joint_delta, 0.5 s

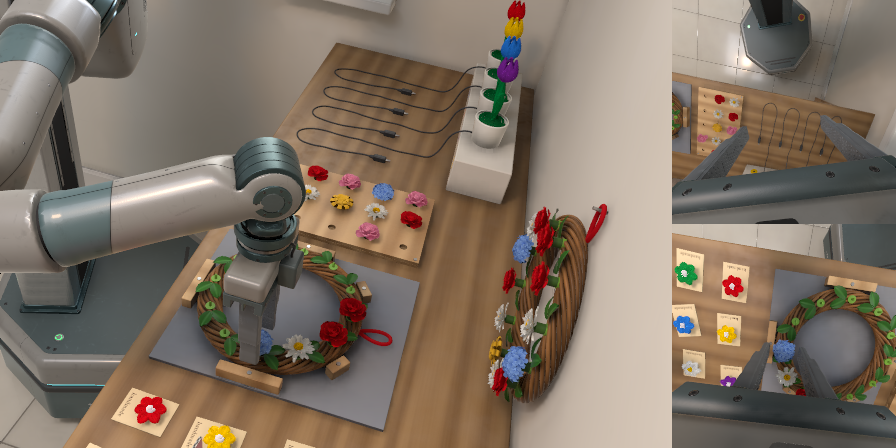R joints -37 75 51 108 -98 106 -154, 366 -660 62, 0 0 -100, 34 94 0, 50. L joints 121 16 -86 107 -57 93 -87, 441 -11 313, 0 0 -100, 0 100 0, 128. Torso joints 585. Camera 346 -1194 728, 14 75 -65, 99 -8 12

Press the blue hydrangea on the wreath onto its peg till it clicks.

R511509518497513527503500
